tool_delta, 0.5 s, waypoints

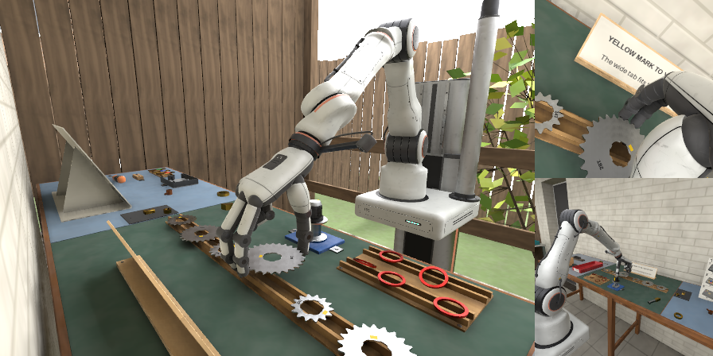R 5 253 490, -2 100 -1, -87 -2 -49, 110, tips 22 0 177, 34 131 178, 9 132 178, -14 59 80, -31 59 73. Base. Camera 302, 0 22 98, 100 2 0

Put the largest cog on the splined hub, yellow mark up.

R479462429500498564485t500510501i499495501m500496500r500502499l501500499 B500500500
